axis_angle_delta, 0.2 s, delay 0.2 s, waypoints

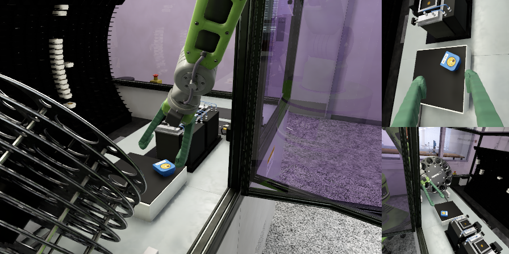R 771 81 184, 58 10 -81, -47 -77 -43, 88. Camera 101 229 547, 87 -30 -40, -33 -95 -1

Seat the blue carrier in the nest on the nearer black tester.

position: 2.1 -0.2 -1.0; rotation: -0.54 0.22 -0.81 14.0
